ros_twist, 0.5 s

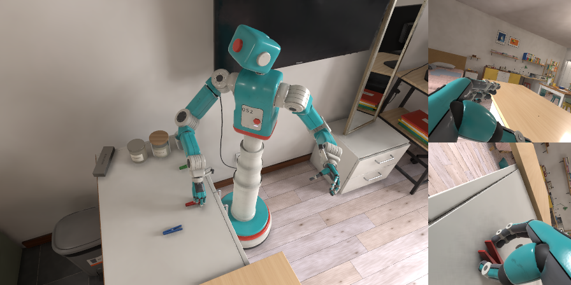R 408 -83 10, 12 -12 -99, 73 68 0, 24, tips 9 13 82, 15 46 82, 4 48 83, -6 27 43, -14 26 39. L 308 313 216, 85 -48 -23, -53 -79 -30, 63, tips 10 8 81, 14 -69 82, 3 -70 83, -8 -70 80, -19 -69 68. Camera 906 210 899, -65 -30 -70, -41 91 -1

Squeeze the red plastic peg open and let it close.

right_twist: {linear: {x: 0.001, y: -0.001, z: 0.008}, angular: {x: 0.00, y: 0.00, z: 0.00}}
right_gripper: {position: 0.000}
right_thumb: {thumb_x: 0.000, thumb_y: 0.012, thumb_z: 0.000}
right_index: {index_x: -0.001, index_y: -0.012, index_z: 0.000}
right_middle: {middle_x: 0.000, middle_y: -0.013, middle_z: 0.000}
right_ring: {ring_x: 0.000, ring_y: 0.000, ring_z: 0.000}
right_little: {little_x: 0.000, little_y: 0.000, little_z: 0.000}
left_twist: {linear: {x: 0.001, y: 0.000, z: 0.000}, angular: {x: 0.00, y: 0.00, z: 0.00}}
left_gripper: {position: 0.063}
left_thumb: {thumb_x: 0.000, thumb_y: 0.000, thumb_z: 0.000}
left_index: {index_x: 0.000, index_y: 0.000, index_z: 0.000}
left_middle: {middle_x: 0.000, middle_y: 0.000, middle_z: 0.000}
left_ring: {ring_x: 0.000, ring_y: 0.000, ring_z: 0.000}
left_little: {little_x: 0.000, little_y: 0.000, little_z: 0.000}
